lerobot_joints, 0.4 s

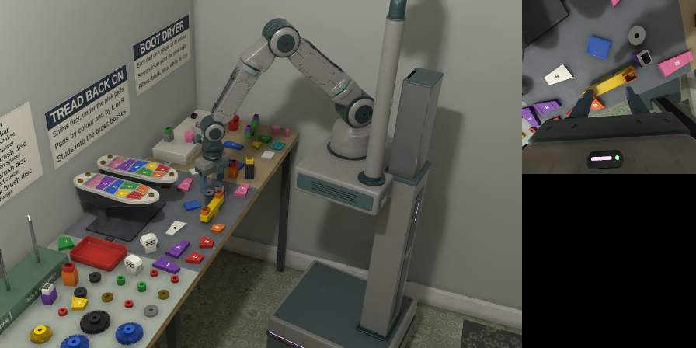R joints -49 42 -2 108 0 29 61, 402 360 111, 4 0 -100, -23 -97 -1, 61. Torso joints 587. Base. Camera -550 1709 1174, 42 -74 -52, -86 -51 3
{"j1.pos": -48.9, "j2.pos": 41.7, "j3.pos": -2.3, "j4.pos": 107.8, "j5.pos": 0.0, "j6.pos": 29.2, "j7.pos": 60.6, "grip.pos": 55, "t1.pos": 587.5, "forward.pos": 0.0, "left.pos": 0.0, "turn_left.pos": 0.0}

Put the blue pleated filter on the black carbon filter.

{"j1.pos": -41.1, "j2.pos": 43.2, "j3.pos": 3.1, "j4.pos": 109.3, "j5.pos": -11.4, "j6.pos": 22.9, "j7.pos": 37.8, "grip.pos": 55, "t1.pos": 587.5, "forward.pos": 0.0, "left.pos": 0.0, "turn_left.pos": 0.0}
